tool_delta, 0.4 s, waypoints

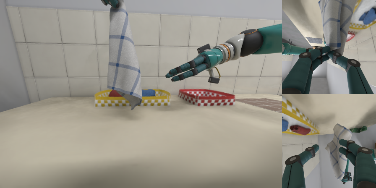R 107 3 327, -92 40 4, -6 -2 -100, 51, tips 0 -34 146, 12 34 147, -12 33 147. L -59 -176 270, 78 62 13, -17 0 99, 0, tips 0 5 143, 12 -5 145, -12 -5 145. Base. Head -3 12. Camera 933, 0 21 98, 100 0 0

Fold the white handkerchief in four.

R495515500501501502499t500500500m500500500 L510484495524500519500t500484492i500512494m500512494 B500500500
